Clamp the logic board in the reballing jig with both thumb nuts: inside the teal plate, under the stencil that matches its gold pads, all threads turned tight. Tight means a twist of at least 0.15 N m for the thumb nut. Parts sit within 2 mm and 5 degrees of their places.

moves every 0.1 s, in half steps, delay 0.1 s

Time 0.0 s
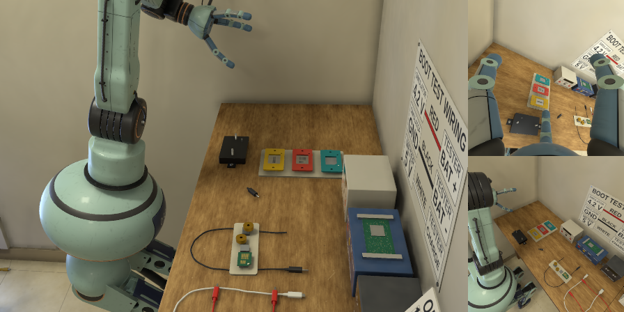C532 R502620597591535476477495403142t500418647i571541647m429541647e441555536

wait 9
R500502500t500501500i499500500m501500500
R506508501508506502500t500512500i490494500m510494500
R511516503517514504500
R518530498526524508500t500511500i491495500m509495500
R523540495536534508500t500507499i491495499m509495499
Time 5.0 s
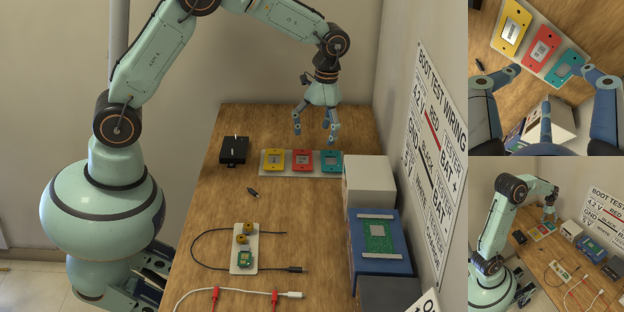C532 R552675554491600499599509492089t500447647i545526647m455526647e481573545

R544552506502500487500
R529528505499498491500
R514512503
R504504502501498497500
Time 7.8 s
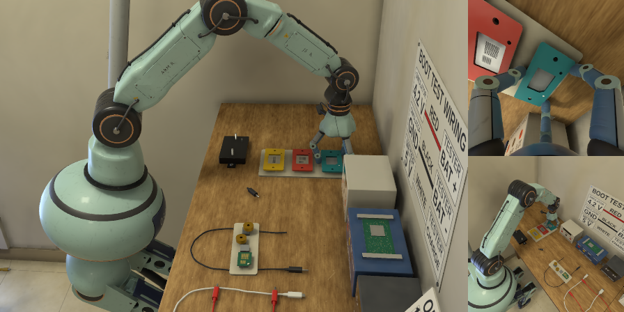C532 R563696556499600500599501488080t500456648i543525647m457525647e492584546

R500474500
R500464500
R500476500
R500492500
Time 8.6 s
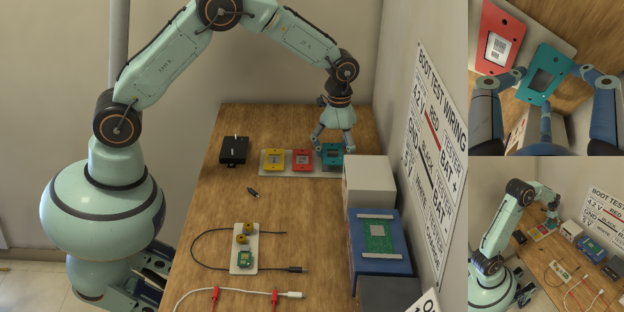C532 R563690556500600500599500488080t500457648i544525647m457525647e490581546

R447450514
R415456522
R396470526
R389486526
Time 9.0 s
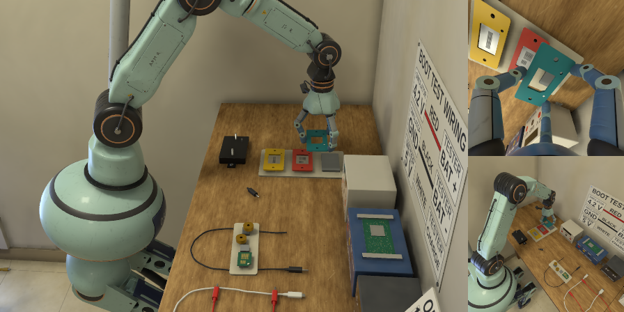C532 R550679559501600500599499488080t500457648i544525647m457525647e479572546

R386494528
R384496529
R384496529
R384498529501502502500
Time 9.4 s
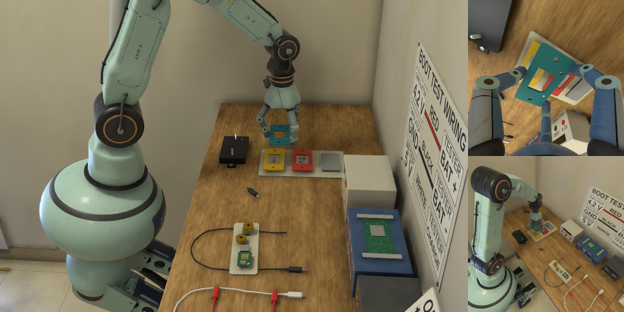C532 R524678565501600500599499488080t500457648i544525647m457525647e461562545

R388500527
R394504526501500502500
R418510520
R446516515
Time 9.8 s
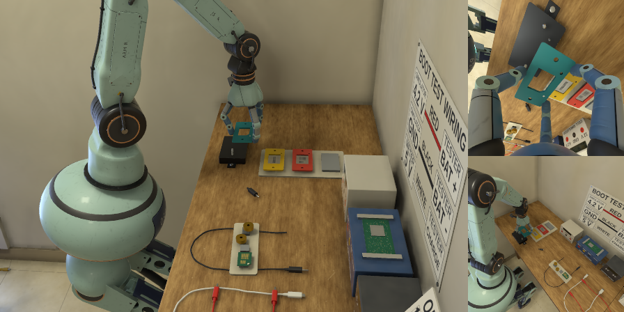C532 R501678571502600500599498488080t500457648i544525647m457525647e445556541

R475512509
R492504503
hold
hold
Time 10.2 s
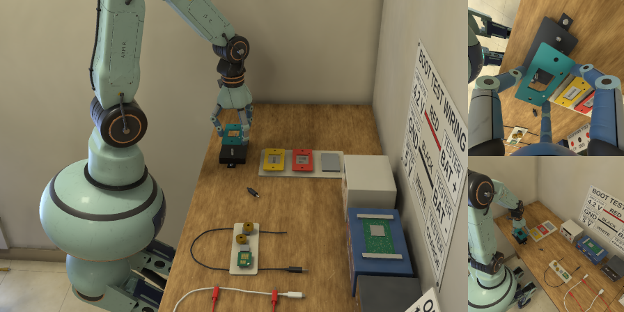C532 R496680572501600500599499488080t500457648i544525647m457525647e442556540

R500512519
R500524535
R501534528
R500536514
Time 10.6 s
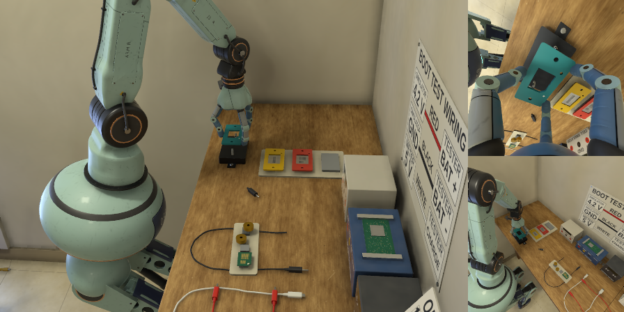C532 R496684577501600500599499488080t500458648i544525647m456525647e446556542

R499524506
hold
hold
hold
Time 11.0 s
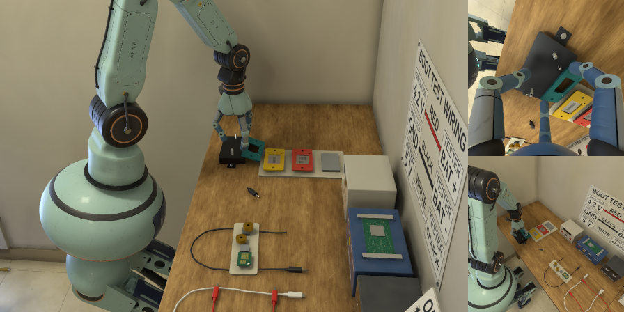C532 R495688578501600500599499487076t500464647i546523647m455523647e451558545

hold
hold
hold
Rt500495502i503502501m497502501
Rt500484504i511508502m489508502
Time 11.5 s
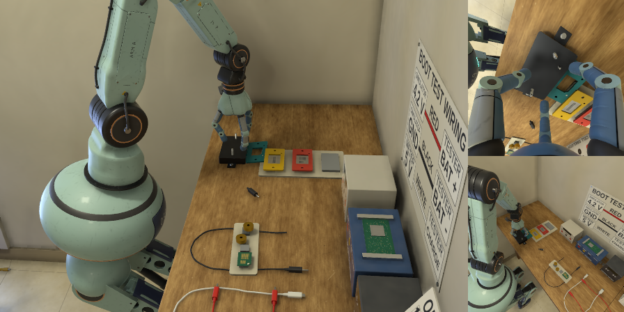C532 R495688578501600500599499487076t500464647i546523647m455523647e450558545

Rt500465502i519514501m481514501
Rt500460499i522516499m478516499
Rt500470496
hold
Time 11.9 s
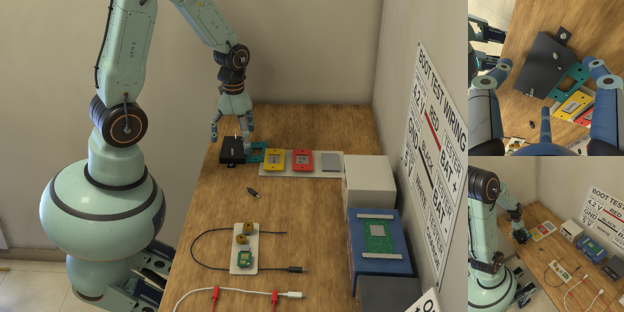C532 R495688578501600500599499487134t500427649i566537648m434537648e450558545

Rt500495498i503502499m497502499
hold
hold
R504476502504510500500t500510501i492496500m508496500
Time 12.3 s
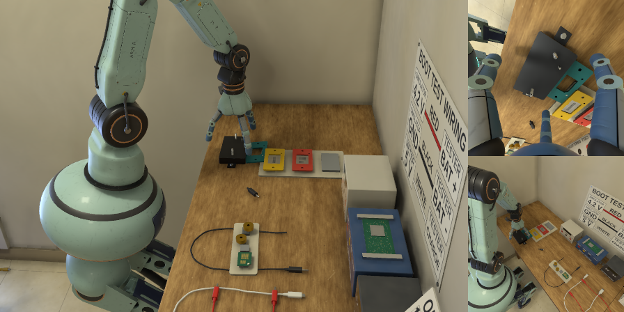C532 R495688578501600500599499487142t500418646i571541647m429541647e450558545

R511454507509522499500t500513500i490494499m510494499
R533456522519536500500i491495499m509495499
R553474540527546502500t500508499i492495499m508495499
R564496547529548505500t500506500i490494500m510494500
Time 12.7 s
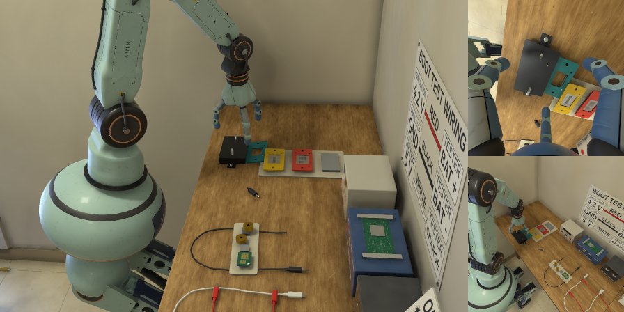C532 R500680582502599510594502467124t500430647i561535647m439535647e446556542

R562514544529544505500t500505500i489494500m511494500
R541530529521532503500t500505500i495498500m505498500
R517538513510518501500t500506500i496498500m504498500
R505526504504508500500t500507500
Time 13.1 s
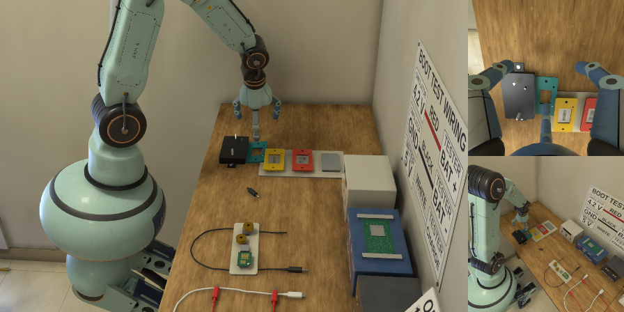C532 R511684590503596526581513443104t500437647i551530647m449530647e455559546

Rt500502501i491494500m509494500
Rt500501500i498499500m501499500
Ri498499500m502499500
R499502498t500504499i500501500m500501500
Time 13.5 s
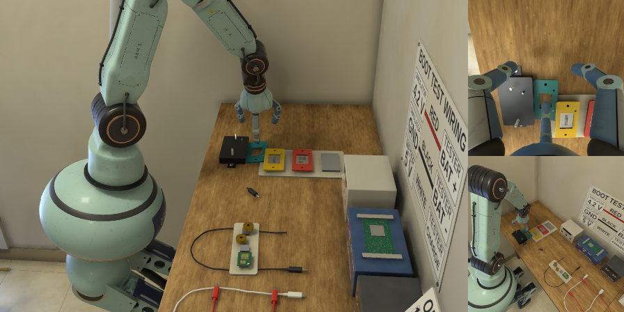C532 R512686590504596528580514441094t500441647i546526647m454527647e458560547

R499512494t500505500i499500500m501499500
R497522492t500505500m501499500
R499524494t500505500i492495500m508495500
R498522497t500502500i500499500m501500500
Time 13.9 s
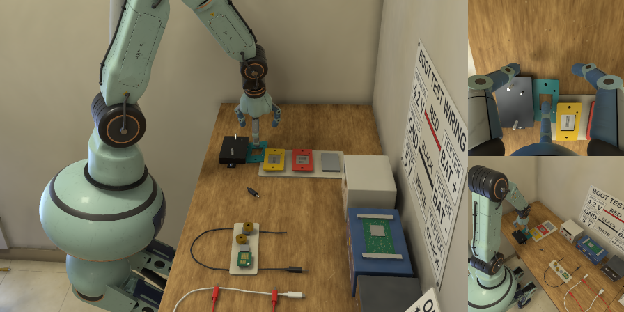C532 R511689589504596528580514442091t500446647i546527647m454526647e459561547

R499518498t500505500i492495500m508496500
R500516500t500499500i503502500m497502500
R501510502i503502500
R501506502
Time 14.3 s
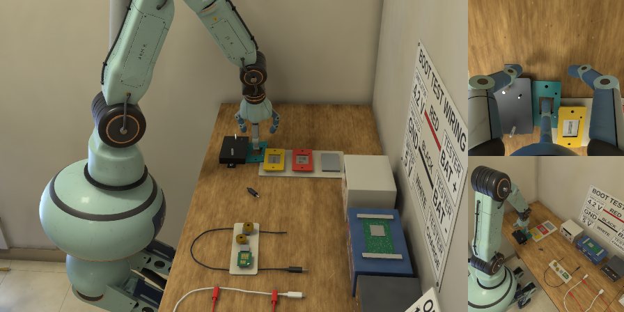C532 R511693589504596528580514442082t500449647i542524647m458524647e462563548

R502502503
R501500506m498501500
R502500511
R500502512
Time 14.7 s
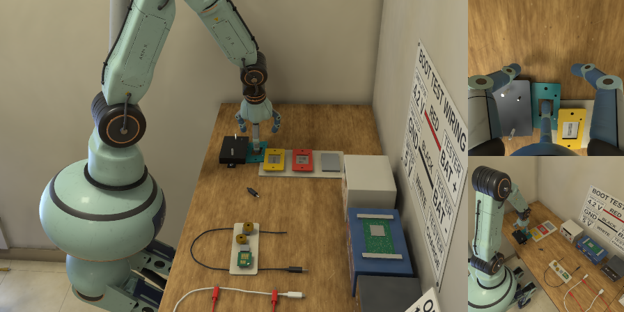C532 R511693590504596527580514442089t500447647i545526647m455526647e463563549

R501502513
R501502516
R502502522
R504500526
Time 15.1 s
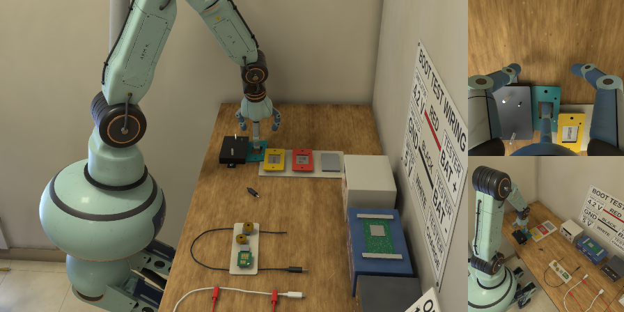C532 R512694593504596527580513441090t500447647i545526647m453527646e464563550

R505500530
R504502533m501499500
R503502536
R505500539m502499501
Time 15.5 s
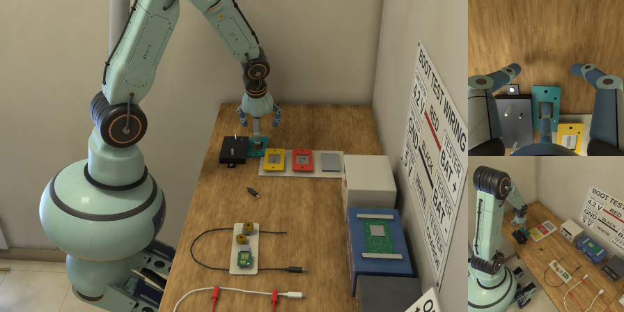C532 R512694600504596527580513441090t500447647i545526647m453527646e465564552

R504500540
R505500539
R503500536
R504502533m501499500
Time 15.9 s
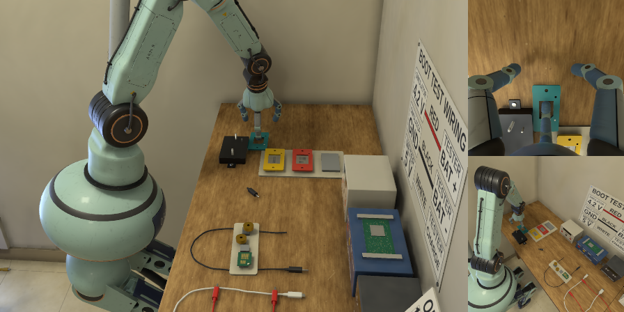C532 R513693608504596527580513441089t500447647i545526647m454526647e467566556

R503502528
R504500521
R503500517
R502500511
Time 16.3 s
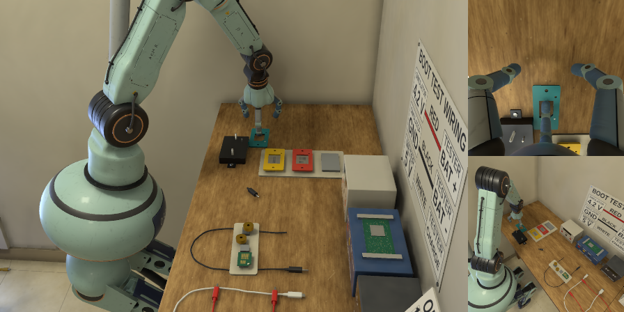C532 R514694613504596527580513442089t500447647i545526647m455526647e468567559

R500498504
R500494500500498500500
R500478496496488498500
R501464490491478496500m500501500
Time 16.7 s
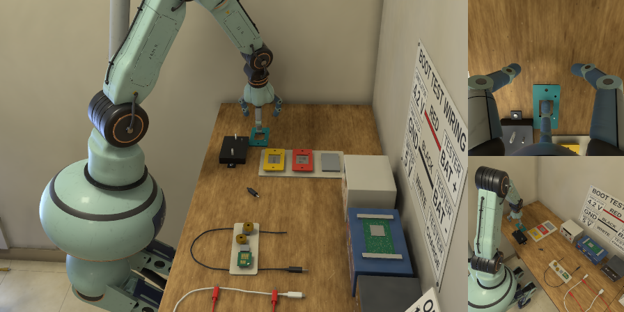C532 R514692614503596527581513443089t500447647i545526647m455526647e468567559

R502466477482468494500m499501500
R505476462474460495500
R507486454470456497500
R505494452473456498500
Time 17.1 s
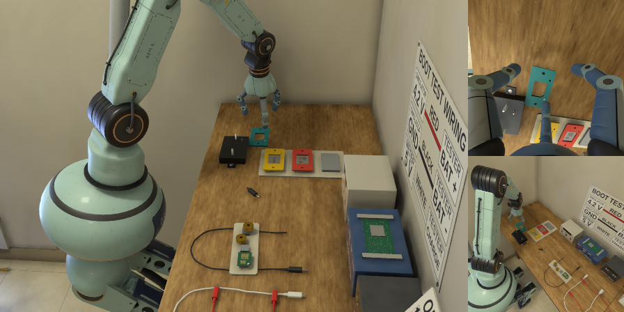C532 R515686607502599513594503465089t500447647i545526647m454526647e465565557

R504508460481466500500
R503518470487478501500
R502514485
hold
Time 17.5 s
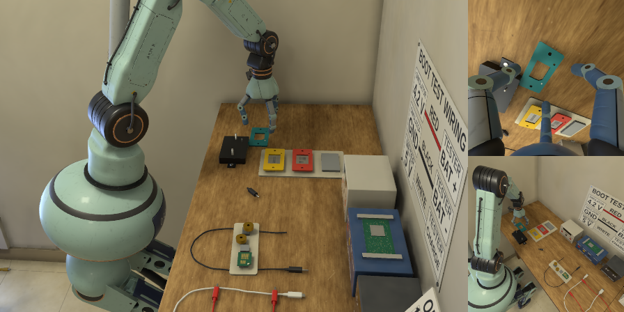C532 R516688599500600501599500487089t500447647i545526647m454527647e466566558

hold
hold
R500516496
R502530492
R503532493
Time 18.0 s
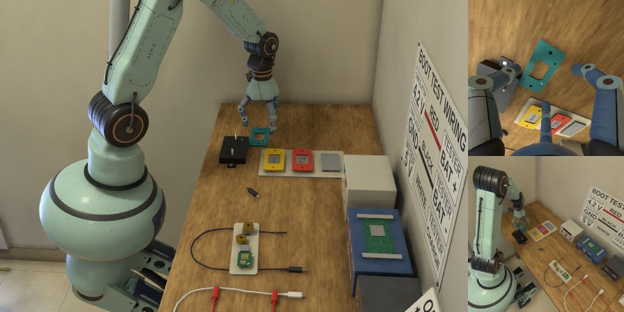C532 R516689599500600500599500487089t500447647i545526647m454527647e467566558

R501528497
R500524500
R498522501
hold
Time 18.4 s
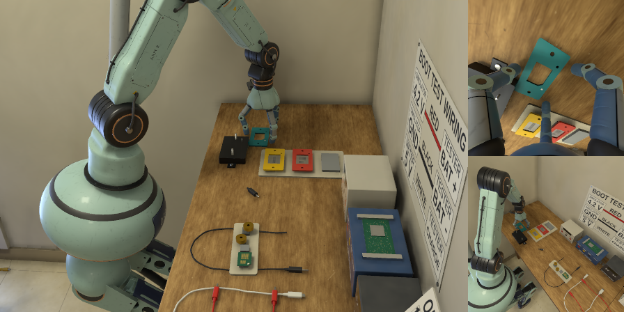C532 R516696598500600500599500487089t500447647i545526647m454527647e470569560

R500504500
hold
hold
Rt500512500i490494500m510494500
hold
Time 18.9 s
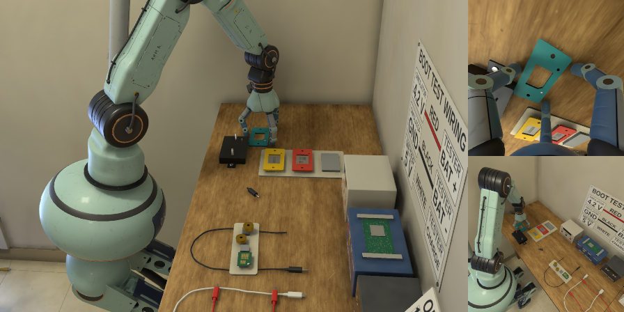C532 R516697598500600500599500487089t500447647i545526647m454526647e471569561

Rt500512500i490494500m510494500
Rt500512500i490494500m511494500
Rt500501500i499499500m501499500
Rt500504499i496497499m505497499
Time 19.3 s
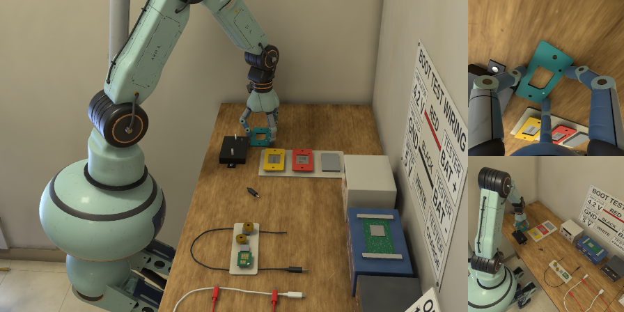C532 R516697598500600500599500487069t500457647i536521647m462522647e471569560

Rt500505498i495495498m505496498
Rt500508498i493495498m507495498
hold
Ri495495499
Rt500507499i495495499m505495499
hold
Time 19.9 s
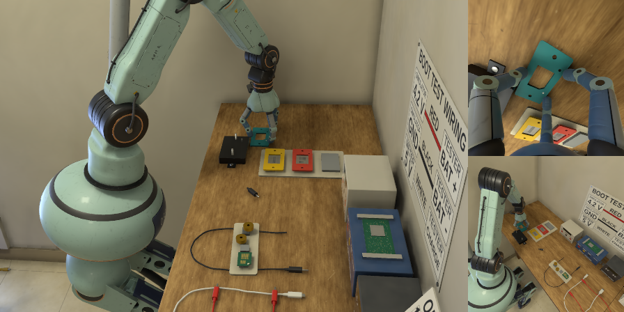C532 R516697598500600500599500487063t500459646i532521646m467521646e471569560

hold
R500494500
R500486500
R500482500
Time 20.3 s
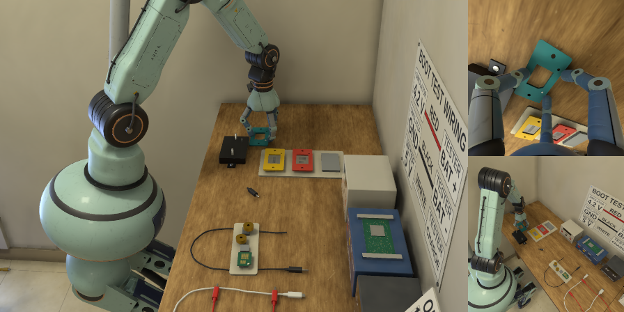C532 R516696598500600500599500487056t500462646i529519646m470519645e471569560

R500480500
R500480500t500503500i500497500m500498500
R500482500i500498500m499499500
R500490500t500502500i501498500
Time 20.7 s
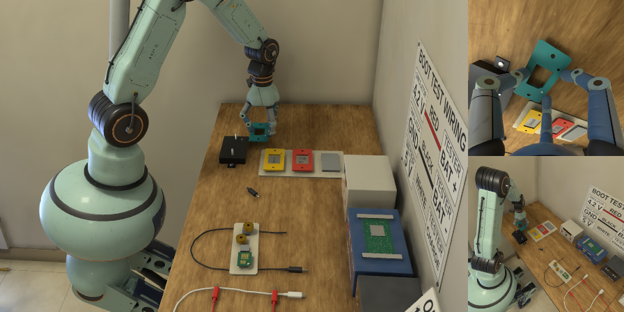C532 R516692598500600500599500487056t500461646i529519646m471519645e469567559

Ri502499500m497500500
Rt500501500i503500501m496500501
Rt500500499m496501501
R500496500t500503500i499499500m501499501
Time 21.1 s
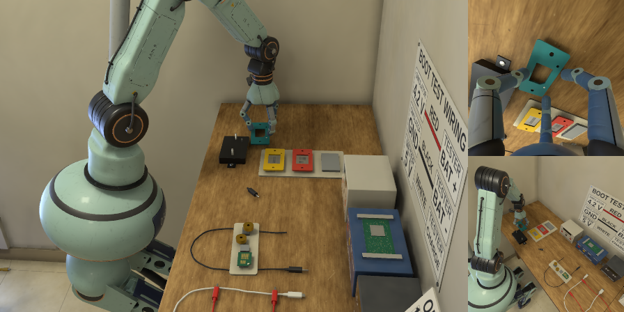C532 R516691598500600500599500487058t500462646i531518646m468519646e468567558

R500482500t500500501i501500500m500500501
R496466498t500500501
R493460493t500499500
R487460487
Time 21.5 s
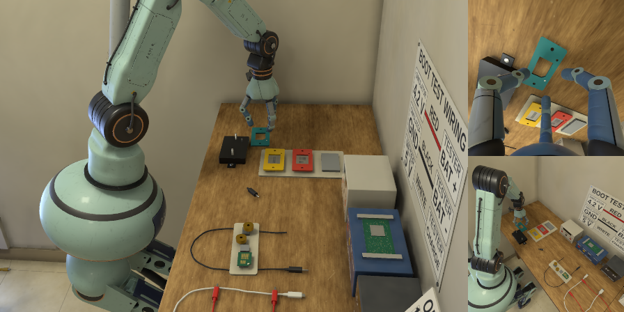C532 R516686598500600500599500487058t500462647i532518646m467519647e466565557

R480468479
R473478472499500503500
R471488469
R470494467
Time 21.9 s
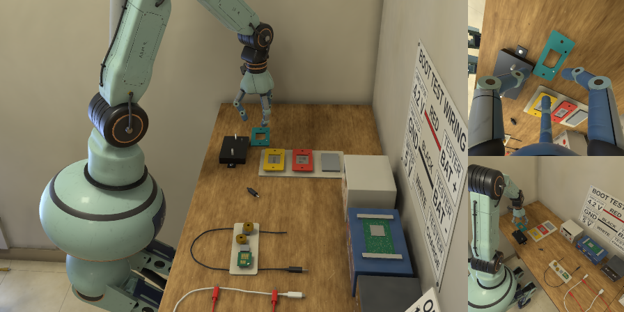C532 R511680592500600500599500487059t500462646i532518646m467519647e459561552

R468498468
R467500466
R469502465
R470504467499500503500
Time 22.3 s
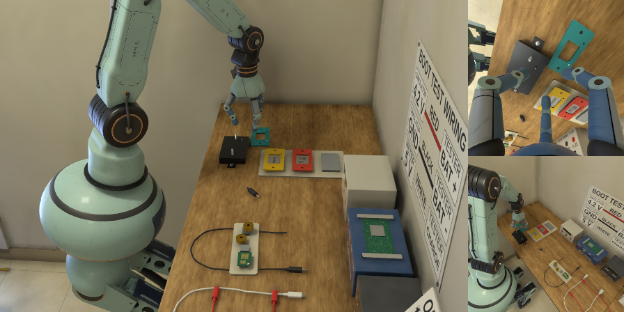C532 R504679585500600500599500487059t500462646i532518646m467519647e453558547

R469510470
R472518470
R482526478
R491530489
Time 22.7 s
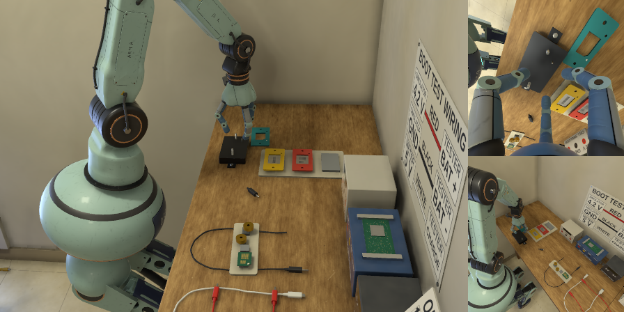C532 R497682578499600500599501487059t500462646i532518646m467519647e448557544

R496520498
R500506500
hold
hold
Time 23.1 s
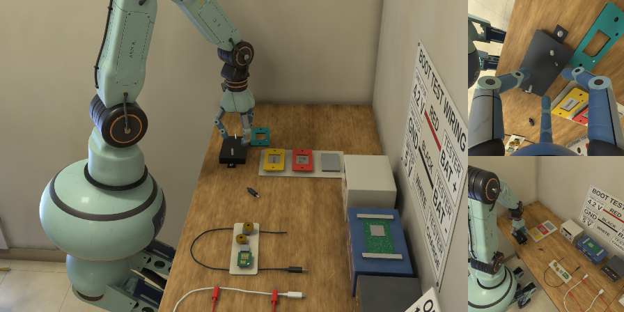C532 R497686577498600500599502487059t500462646i532518646m467519647e450558544

Ri501501500
Rt500493502i506504502m494503501
Rt500483504i515508503m486508502
Rt500466502i529517502m471516502
Rt500463498i530517499m470517499
hold
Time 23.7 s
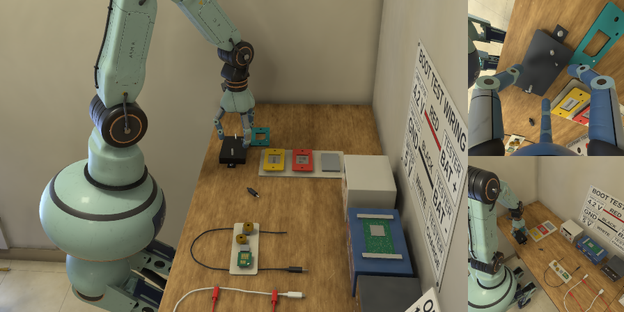C532 R497686577498600500599502487090t500446650i546526650m454526649e450558545

Ri512507497m488507497
Rt500496499i507504498m493504498
Rt500501500i505503499
Rt500500501
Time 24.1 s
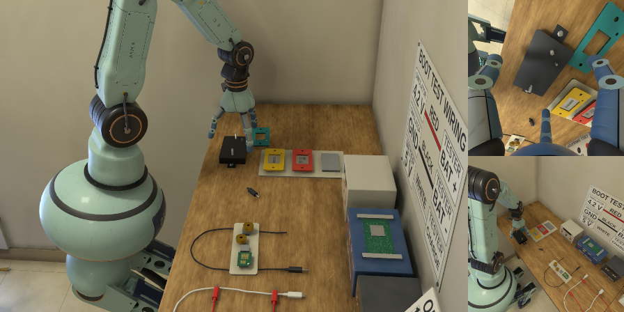C532 R497686577498600500599502487142t500419647i568539647m432539647e450558545

R501494502t500510500i491495500m509495500
R506476506t500513500i489494500m511494500
R515466512t500510499i490494500m510494500
R525474522500498500500t500507499i491495499m509495499
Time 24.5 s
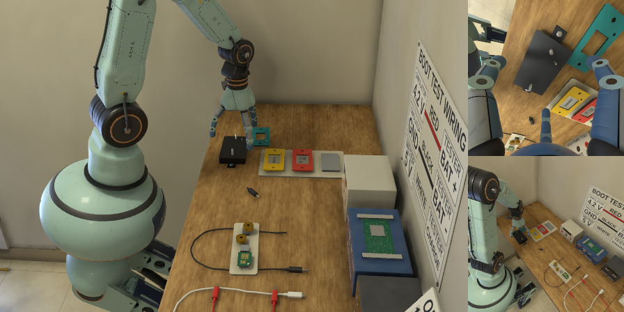C532 R497683578498600500599502487129t500427648i563537647m437536647e449557544

R533484531t500505500i490494500m510495500
R538492535499498498500t500505500i490494500m510494500
R540496534499498498500t500506500i490494500m511494500
R540498534502498499500t500507500i490494500m510494500
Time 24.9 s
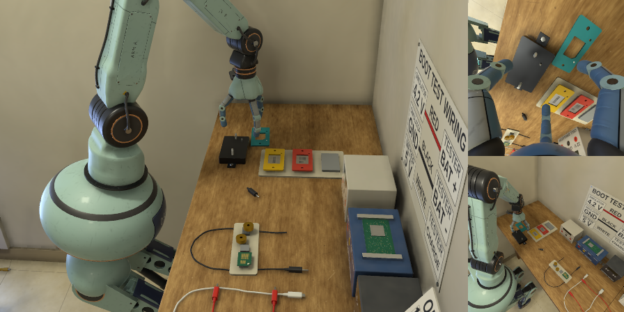C532 R505679585499600499599501488105t500436647i551529647m450529647e454559547

R538502535502498499500t500508500i490494500m510494500
R538504535499496498500t500508500i490494498m510494497
R537508533t500508500i490494494m510494493
R535518530502498499500t500509500i490494490m510494489
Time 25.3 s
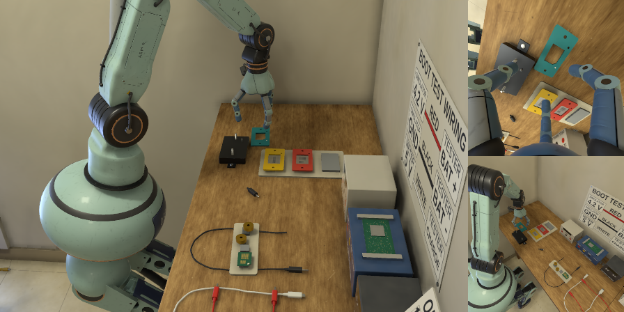C532 R513679592499600499600501490083t500444647i541523646m460523646e459561551

R529528524t500509500i489494488m511494489
R520538518502498499500t500511494i490494491m510494492
R512544511t500512490i492496495m503498496
R506540506t500512487i497499498m502499498
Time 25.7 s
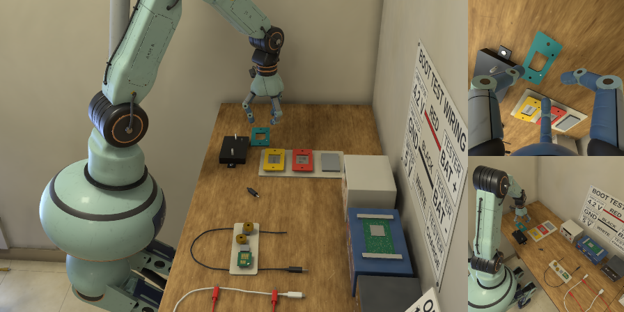C532 R519685597499600500600501492055t500456646i527516634m473515634e467566557

R503530501t500512491i497499500m502499500
R500514500t500509495
Rt500504501i498498499m502499499
Ri491494496m508495496
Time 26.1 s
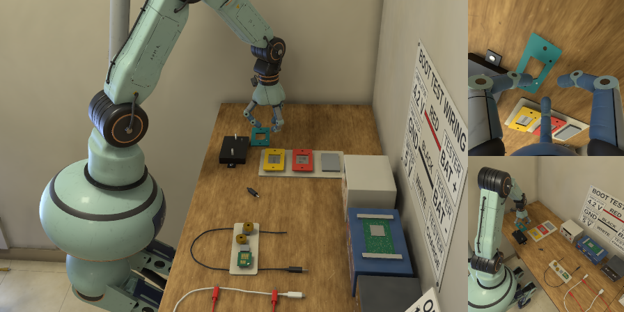C532 R520692598500600500600500492040t500471633i523514633m476514633e471569559

Rt500497501i500499500m501499500
Rt500501498
Rt500503497i504503502m497502502
hold
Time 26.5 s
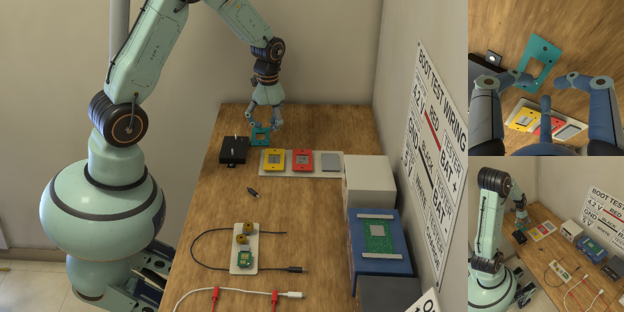C532 R520692598500600500600500492035t500470635i520511632m479512632e470569559

Rt500502499i501501500
hold
hold
R500524500
R500544500
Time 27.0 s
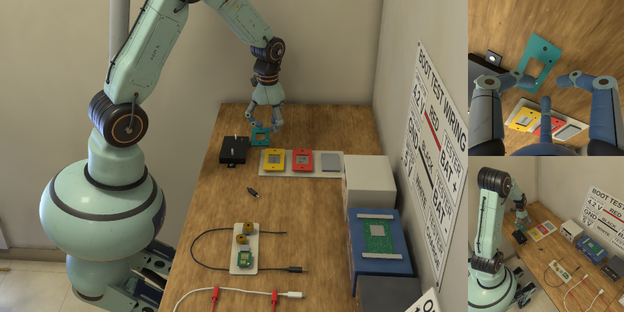C532 R520692598500600500600500492036t500474632i522513632m478513633e470569559

R503544501
R500532500
R500516500
R500506500
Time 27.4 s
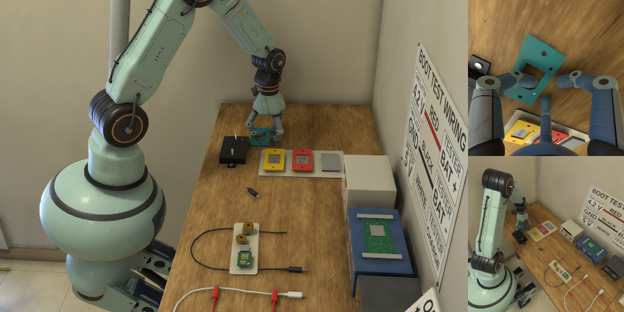C532 R520700598500600500600500492036t500474632i522513632m478513633e475572562

hold
hold
Rt500510500i491495500m508495500
Rt500503499i497498498m503498498
Rt500505498i493496497m507496497
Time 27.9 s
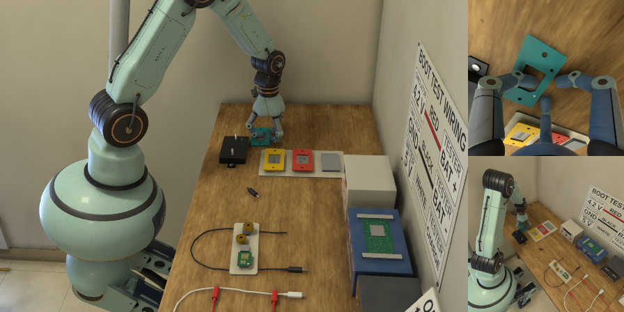C532 R520701598500600500600500492028t500478632i519511633m480511632e475572562

Rt500505497i492495495m509495495
hold
hold
Rt500505499i496497499
